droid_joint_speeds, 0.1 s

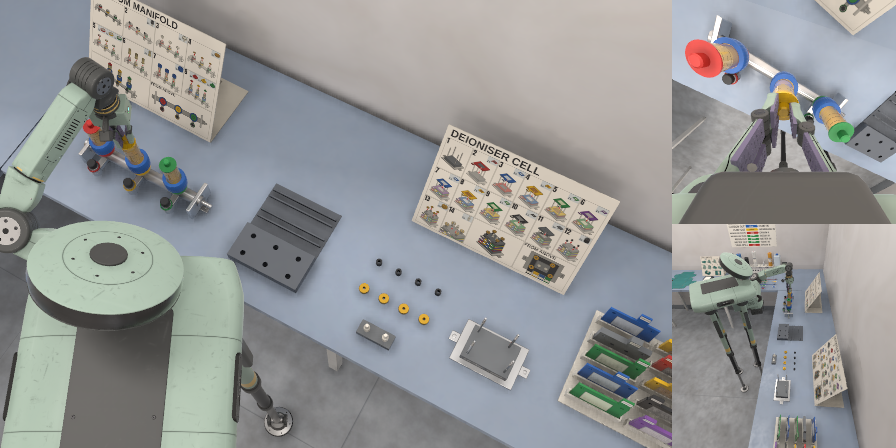R joints -76 106 66 104 67 108 143, 634 153 216, 0 0 -100, 3 -100 0, 13. Torso joints 603. Base. Camera -268 -394 1771, 40 2 -92, 1 -100 -2

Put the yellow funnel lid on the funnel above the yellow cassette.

[-0.02, -0.02, 0.00, 0.05, 0.00, -0.01, -0.02, 1.00, 0.000, 0.000, 0.000, 0.00]
